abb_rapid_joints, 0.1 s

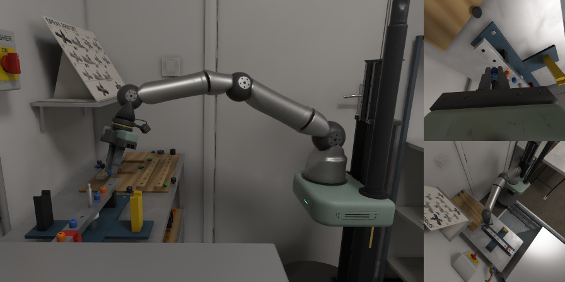R joints -4 57 25 46 -11 62 -37, 768 215 116, 23 26 -94, -81 58 -4, 14. Torso joints 348. Base. Camera 478 1070 403, -1 -97 -23, -100 1 1
MoveAbsJ [-3.7,57.2,24.6,46.2,-10.6,62.0,-36.9], vmax, fine, tool0;
g_MoveTo 14.4;
Set_torso [348.0];
Set_base [0.0,0.0,0.0];

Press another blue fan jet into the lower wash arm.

MoveAbsJ [-3.6,59.1,24.9,44.2,-9.6,63.1,-36.0], vmax, fine, tool0;
g_MoveTo 0.0;
Set_base [0.1,0.1,0.0];
